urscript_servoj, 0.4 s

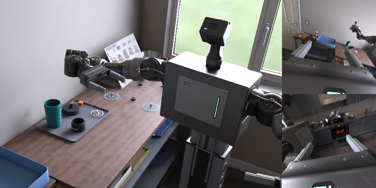R joints 22 74 7 126 -33 54 -87, 357 -267 476, -3 100 -7, 100 3 -1, 110. L joints 60 61 -25 89 -60 47 -115, 558 335 457, 26 -96 -7, -96 -26 2, 110. Torso joints 819. Base. Camera 1208 419 1034, -74 -48 -48, -58 82 7
servoj([0.3908, 1.2889, 0.1199, 2.2072, -0.5820, 0.9471, -1.5153]) # right
rq_move(0) # right
servoj([1.0395, 1.0726, -0.4352, 1.5516, -1.0476, 0.8147, -2.0060]) # left
rq_move(0) # left
set_torso([0.819])
set_base([0.000, 0.000, 0.0000])

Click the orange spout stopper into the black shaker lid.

servoj([0.3645, 1.2909, 0.1497, 2.2120, -0.5797, 0.9504, -1.5113]) # right
servoj([1.0354, 1.0725, -0.4277, 1.5623, -1.0439, 0.8091, -1.9972]) # left
set_base([0.000, 0.000, -0.1201])
